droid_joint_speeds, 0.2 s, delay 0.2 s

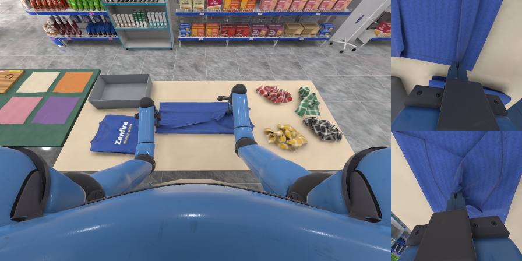R joints 2 30 71 0 -92 88, 643 -232 70, 15 0 -99, -99 -1 -15, 4. L joints 6 18 84 0 -101 -95, 547 263 40, 2 1 -100, -100 -1 -2, 5. Torso joints 704. Base. Head 0 62. Camera 94 0 810, 47 0 -88, 0 -100 0

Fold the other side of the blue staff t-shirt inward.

[0.00, 0.42, -0.98, 0.00, 0.42, 0.01, 1.00, -0.01, 0.09, -0.22, 0.00, 0.09, 0.01, 0.96, 0.000, 0.000, 0.000, 0.00, 0.00, 0.00]
